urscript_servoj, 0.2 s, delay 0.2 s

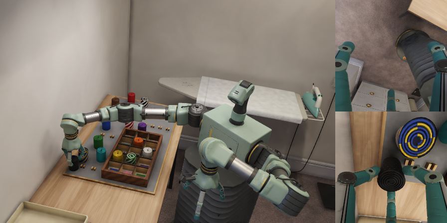R joints 80 50 -73 41 -137 111 27, 568 -557 875, 0 0 -100, -29 96 0, 49, tips 0 -32 147, 29 16 147, -28 17 147. L joints 118 37 -86 107 -109 129 -63, 422 163 1126, 0 0 -100, 0 -100 0, 142, tips 0 82 147, 71 -41 147, -71 -41 147. Torso joints 322. Base. Camera 1119 604 2014, -61 -58 -54, -73 67 10
servoj([1.4042, 0.8759, -1.2743, 0.7194, -2.3970, 1.9411, 0.4716]) # right
rq_move(166) # right
set_thumb([0.000, -0.032, 0.147]) # right
set_index([0.029, 0.016, 0.147]) # right
set_middle([-0.028, 0.017, 0.147]) # right
servoj([2.0512, 0.6476, -1.5040, 1.8610, -1.9052, 2.2483, -1.0970]) # left
rq_move(0) # left
set_thumb([0.000, 0.082, 0.147]) # left
set_index([0.071, -0.041, 0.147]) # left
set_middle([-0.071, -0.041, 0.147]) # left
set_torso([0.322])
set_base([0.000, 0.000, 0.0000])

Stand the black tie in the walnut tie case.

servoj([1.4890, 0.8839, -1.3193, 0.7307, -2.4191, 2.0230, 0.4364]) # right
rq_move(194) # right
set_thumb([0.000, -0.022, 0.143]) # right
set_index([0.015, 0.008, 0.142]) # right
set_middle([-0.016, 0.009, 0.142]) # right
servoj([2.0513, 0.6484, -1.5037, 1.8622, -1.9050, 2.2482, -1.0968]) # left
set_base([0.000, 0.000, 0.0003])
